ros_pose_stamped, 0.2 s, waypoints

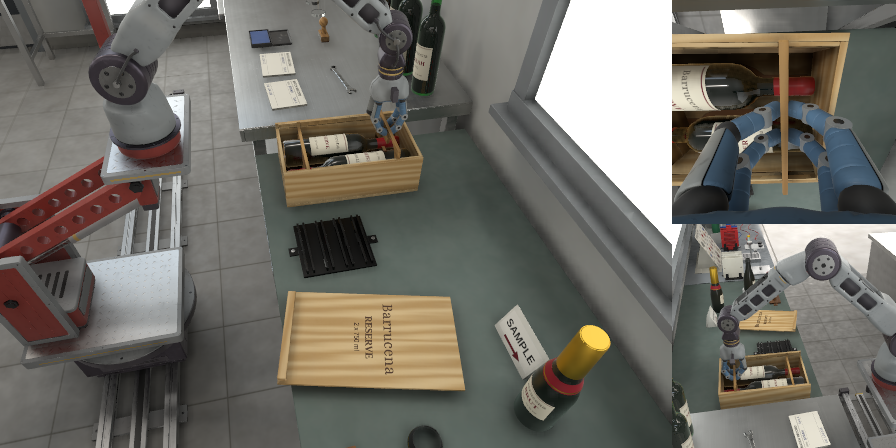R 881 -99 127, 2 0 -100, 100 -1 2, 1, tips 18 -8 145, 18 9 146, -18 8 146, -18 -8 146. Base. Camera 532 -1069 835, 15 67 -73, 98 -21 1
pose: {position: {x: 0.8812, y: -0.0988, z: 0.1274}, orientation: {x: 0.710, y: 0.705, z: 0.008, w: 0.005}}
gripper: {position: 0.0008}
thumb: {thumb_x: 0.0183, thumb_y: -0.0078, thumb_z: 0.1455}
index: {index_x: 0.0184, index_y: 0.0090, index_z: 0.1459}
middle: {middle_x: -0.0184, middle_y: 0.0084, middle_z: 0.1464}
ring: {ring_x: -0.0184, ring_y: -0.0084, ring_z: 0.1458}
base: {forward: 0.0000, left: 0.0000, turn_left: 0.000}

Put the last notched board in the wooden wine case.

pose: {position: {x: 0.8807, y: -0.0987, z: 0.1184}, orientation: {x: 0.710, y: 0.705, z: 0.008, w: 0.005}}
gripper: {position: 0.0000}
thumb: {thumb_x: 0.0183, thumb_y: 0.0233, thumb_z: 0.1244}
index: {index_x: 0.0184, index_y: -0.0359, index_z: 0.1089}
middle: {middle_x: -0.0184, middle_y: -0.0385, middle_z: 0.1085}
ring: {ring_x: -0.0184, ring_y: 0.0365, ring_z: 0.1099}
